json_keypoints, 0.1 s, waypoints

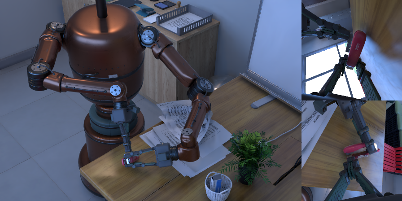R 605 171 54, 55 19 -82, 83 -22 50, 0. L 689 187 61, 9 -98 -17, 55 19 -81, 28. Camera 1918 378 1296, -80 -6 -59, -6 100 -2
{"right": {"points": [540.0, 148.4, 152.3, 597.1, 172.9, 49.2, 613.8, 168.4, 59.3]}, "left": {"points": [677.7, 305.0, 80.7, 702.0, 191.7, 41.2, 675.5, 182.7, 80.1]}}

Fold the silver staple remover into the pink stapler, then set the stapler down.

{"right": {"points": [542.4, 148.8, 149.7, 598.4, 172.6, 45.8, 615.2, 168.2, 55.8]}, "left": {"points": [676.9, 302.6, 79.6, 692.2, 186.4, 51.8, 681.2, 182.7, 68.6]}}
